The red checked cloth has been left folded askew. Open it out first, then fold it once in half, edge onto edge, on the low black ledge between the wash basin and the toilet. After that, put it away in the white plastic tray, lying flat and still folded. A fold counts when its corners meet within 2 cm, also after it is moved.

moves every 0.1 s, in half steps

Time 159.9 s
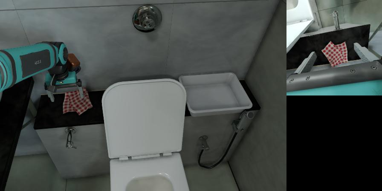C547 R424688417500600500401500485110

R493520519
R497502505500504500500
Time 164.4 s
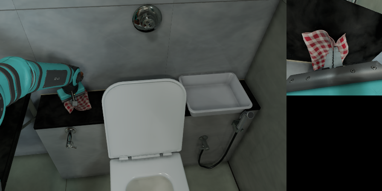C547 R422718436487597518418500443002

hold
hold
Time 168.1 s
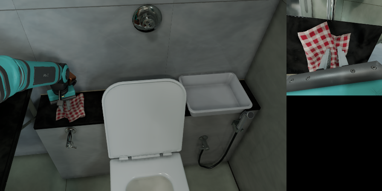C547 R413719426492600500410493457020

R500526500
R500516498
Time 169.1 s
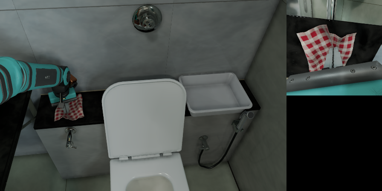C547 R413722426493600500410493457001

hold
hold
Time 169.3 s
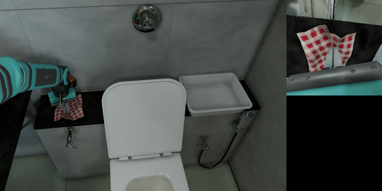C547 R413722426493600500410493457001

R500498500
R504490501
R509478503
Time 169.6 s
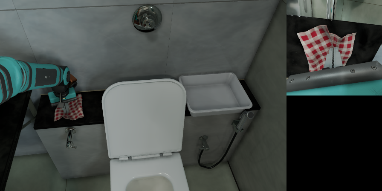C547 R413722427493600500410493457001

R515468506
R522462509
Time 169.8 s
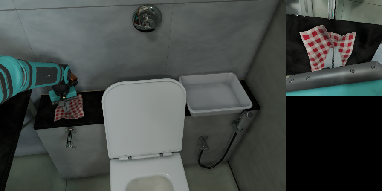C547 R415719427493600500410493457001

R517470507
hold
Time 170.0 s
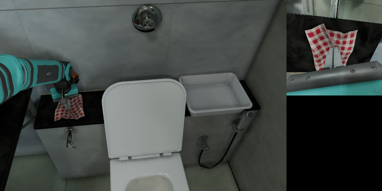C547 R416717428492600500410493457001

hold
hold
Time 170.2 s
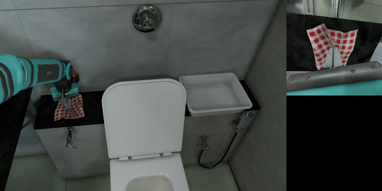C547 R417716428493600500410493457001

hold
R521486503502506500500
R542476508504514499500
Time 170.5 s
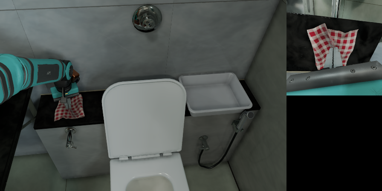C547 R417716429493600500410494457001

R565468512508524497500
R577468516507530495500
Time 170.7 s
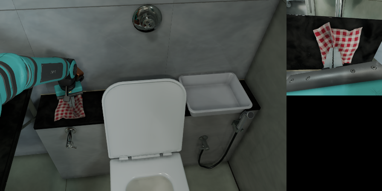C547 R423713430493600503407494463001

R588476519509534495500
R594488518509534495500
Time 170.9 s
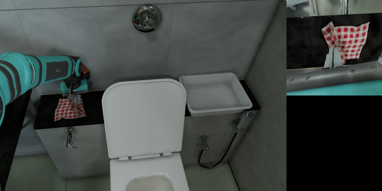C547 R430711432495600506404497473001

R592506518507528495500
R588522519505520495500
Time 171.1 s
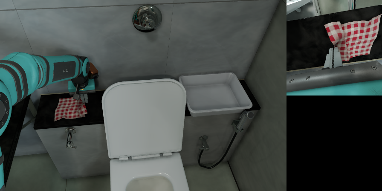C547 R437710433496600508402498480001

R575534517504512497500
R561536513504508497500
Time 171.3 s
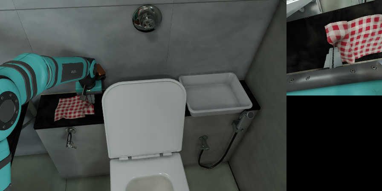C547 R446714435498600510401499486001

R542534508
R527532504
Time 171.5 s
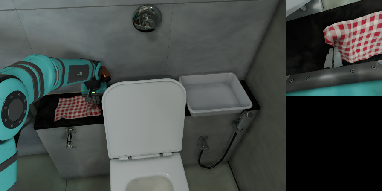C547 R450717436498599510401500488001

R514520502
hold
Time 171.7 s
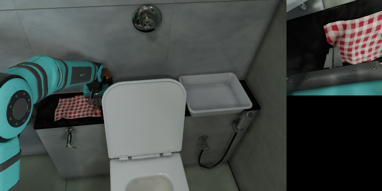C547 R452720436499599511401500488001

hold
hold
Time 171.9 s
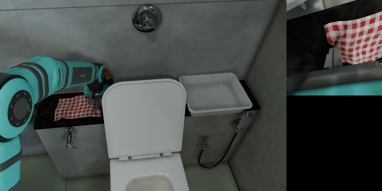C547 R453720436499599511401500488001

R500498498500500500516
hold
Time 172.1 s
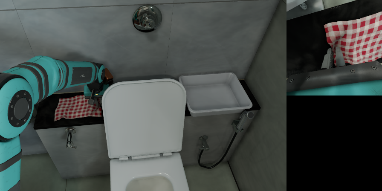C547 R453721436499599511401500488018

hold
hold
R500492498
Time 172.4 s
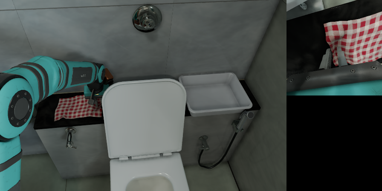C547 R453721436499599511401500488017

R497476496
R495454495
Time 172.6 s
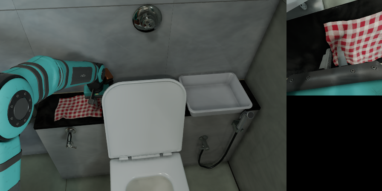C547 R453720436499599511401500488017

R486430490
R473414482498500500500
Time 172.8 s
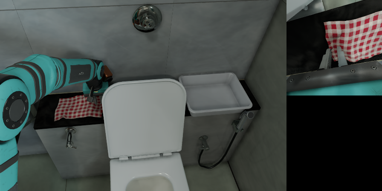C547 R452714436499599511401500488017

R449418469496500499500
R429430458492500499500
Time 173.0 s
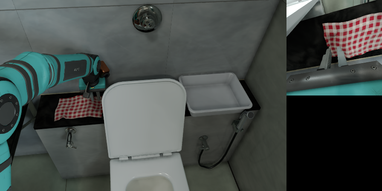C547 R448707434499600510401500488017

R414440453492500499500
R411444449490500500500
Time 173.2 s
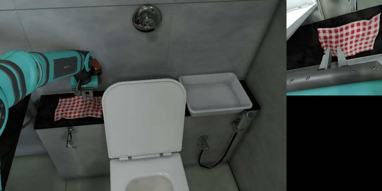C547 R441702430500600507401500488017

R409446449492500499500
R414448451492500499500
